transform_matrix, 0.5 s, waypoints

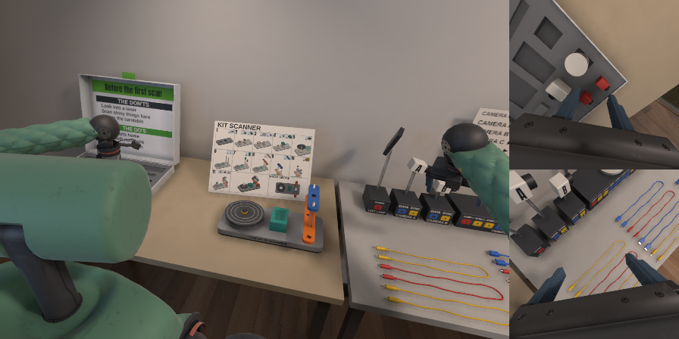R 653 -710 255, 32 -35 -88, -53 -84 14, 110. L 603 357 115, 0 0 -100, -84 -54 0, 50. Base. Camera -105 -267 679, 85 16 -50, 21 -98 6
right matrix: 0.786 -0.527 0.323 0.653 -0.419 -0.839 -0.349 -0.710 0.455 0.139 -0.880 0.255; gripper: 0.110
left matrix: 0.536 -0.844 0.003 0.603 -0.844 -0.536 0.000 0.357 0.002 -0.003 -1.000 0.115; gripper: 0.050
base: 0.000 0.000 0.000

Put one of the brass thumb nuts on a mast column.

right matrix: 0.786 -0.527 0.322 0.653 -0.419 -0.838 -0.349 -0.710 0.454 0.139 -0.880 0.255
left matrix: 0.305 -0.952 0.001 0.590 -0.952 -0.305 0.004 0.536 -0.003 -0.002 -1.000 0.077
